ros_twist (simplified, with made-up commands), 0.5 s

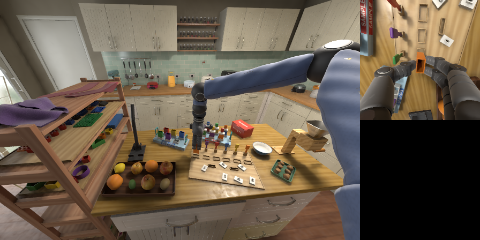R 730 -174 115, 0 -1 -100, -97 26 0, 16, tips 0 -18 176, 15 21 178, -15 19 178. Base. Head -5 30. Camera 148 -14 640, 86 -8 -50, -9 -100 0

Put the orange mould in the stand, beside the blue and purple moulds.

twist: {linear: {x: 0.143, y: 0.136, z: 0.118}, angular: {x: 0.02, y: 0.03, z: -0.26}}
gripper: {position: 0.001}
thumb: {thumb_x: 0.000, thumb_y: 0.000, thumb_z: 0.000}
index: {index_x: 0.000, index_y: 0.000, index_z: 0.000}
middle: {middle_x: 0.000, middle_y: 0.000, middle_z: 0.000}
cmd_vel: {linear: {x: 0.000, y: 0.000}, angular: {z: 0.000}}
head: {pan: 0.00, tilt: 0.00}
